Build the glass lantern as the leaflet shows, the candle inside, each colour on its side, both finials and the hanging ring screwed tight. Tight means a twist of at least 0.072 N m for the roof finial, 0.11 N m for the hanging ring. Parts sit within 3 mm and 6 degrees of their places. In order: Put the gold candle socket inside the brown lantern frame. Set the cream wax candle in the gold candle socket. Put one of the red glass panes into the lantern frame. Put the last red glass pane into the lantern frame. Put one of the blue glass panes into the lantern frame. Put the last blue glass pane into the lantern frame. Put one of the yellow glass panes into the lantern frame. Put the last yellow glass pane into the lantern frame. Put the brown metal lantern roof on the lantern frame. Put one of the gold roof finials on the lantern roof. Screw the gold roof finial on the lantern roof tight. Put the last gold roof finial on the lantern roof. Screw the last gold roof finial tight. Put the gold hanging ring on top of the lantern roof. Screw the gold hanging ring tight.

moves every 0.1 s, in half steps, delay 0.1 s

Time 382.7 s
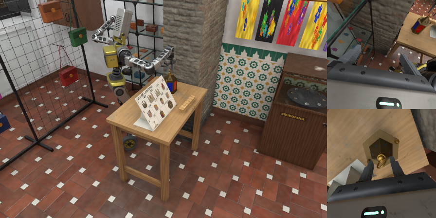C536 R517753743500600500571500570046e473719689 L407706883576563485474509404110e313719879

R500500500500392500500
R500500500500392500500
R500500500500390500500e500494500 Le499500502
R500500500500390500500
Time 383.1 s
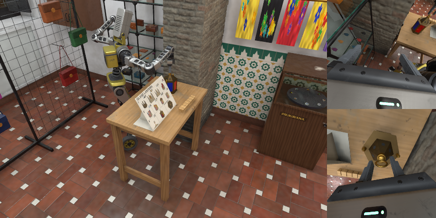C536 R517753743500600500485500599046e473719689 L407706883576563485474509404110e313719879

R500498500500392500500
R500500500500418500500
R500500500500460500500
R500500500
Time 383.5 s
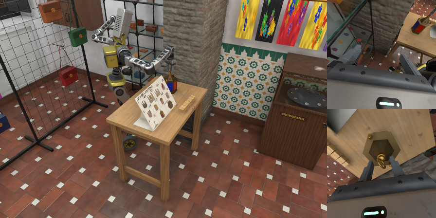C536 R517753743500600500433500574046e473719689 L407706883576563485474509404110e313719879

hold
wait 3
R500502500
hold
hold
